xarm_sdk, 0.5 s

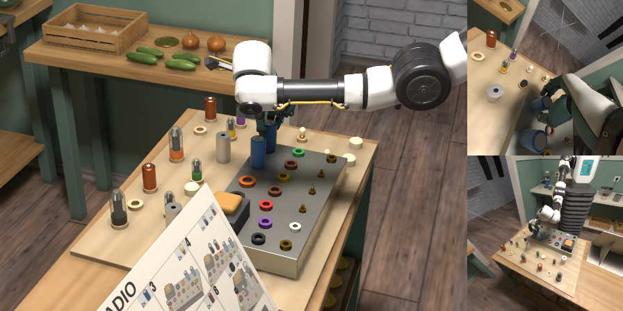R 525 -419 120, 0 0 -100, -52 -85 0, 35, tips 13 20 124, 24 70 125, 6 70 125, -10 43 56, -22 42 51. Base. Camera 636 896 882, -2 -84 -53, -100 3 0
arm.set_servo_cartesian([525.0, -419.3, 120.2, -179.9, 0.2, -31.3])
arm.set_gripper_position(307)
arm.move_thumb(13.2, 20.5, 124.1)
arm.move_index(23.9, 70.5, 125.3)
arm.move_middle(6.2, 69.8, 125.2)
arm.move_ring(-10.2, 43.0, 56.2)
arm.move_little(-21.8, 41.7, 50.7)
base.move(0.0, 0.0, 0.0)

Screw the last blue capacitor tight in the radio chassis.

arm.set_servo_cartesian([523.4, -418.8, 120.3, -179.9, 0.1, 21.4])
arm.set_gripper_position(320)
arm.move_thumb(13.7, 20.9, 124.2)
arm.move_index(23.9, 72.1, 125.3)
arm.move_middle(6.1, 71.7, 125.2)
arm.move_ring(-10.2, 39.7, 63.1)
arm.move_little(-21.3, 40.0, 56.5)
